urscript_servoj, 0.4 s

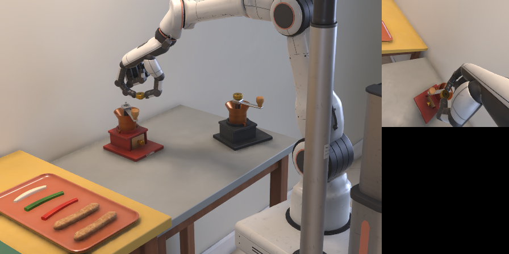R joints -6 9 96 12 53 -61, 652 155 184, 1 -1 -100, 78 63 0, 12, tips 25 43 154, 25 88 156, 9 64 89, -14 61 79, -31 60 72. Torso joints 401. Camera -890 1081 866, 74 -53 -40, -59 -80 -3
servoj([-0.1115, 0.1614, 1.6697, 0.2143, 0.9267, -1.0574])
rq_move(233)
set_thumb([0.025, 0.043, 0.154])
set_index([0.025, 0.088, 0.156])
set_middle([0.009, 0.064, 0.089])
set_ring([-0.014, 0.061, 0.079])
set_little([-0.031, 0.060, 0.072])
set_torso([0.401])

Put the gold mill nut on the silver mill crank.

servoj([-0.0681, 0.3194, 1.4705, 0.2783, 1.1810, -1.4737])
rq_move(255)
set_thumb([0.026, 0.054, 0.150])
set_index([0.027, 0.077, 0.151])
set_middle([0.009, 0.063, 0.089])
set_ring([-0.015, 0.060, 0.080])
